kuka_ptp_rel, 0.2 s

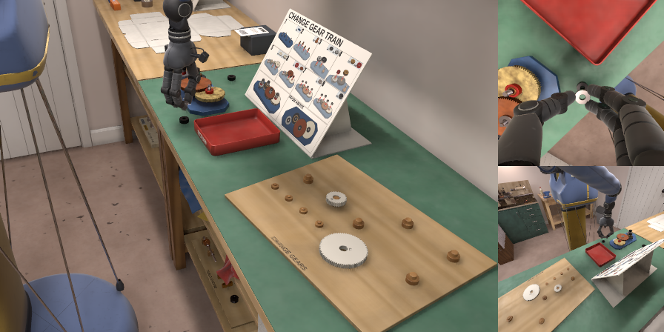R joints 96 11 -117 123 -65 -9 -25, 500 54 932, -1 0 -100, -72 -70 0, 17, tips 0 -21 176, 15 20 178, -15 18 178. Torso joints 833. Base. Camera 317 -1288 1571, 23 81 -54, 96 -27 1

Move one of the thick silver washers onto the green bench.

PTP_REL {A1 -1.27, A2 -0.13, A3 -0.77, A4 -0.82, A5 0.42, A6 -1.21, A7 -0.75}
GRIP(2.5)
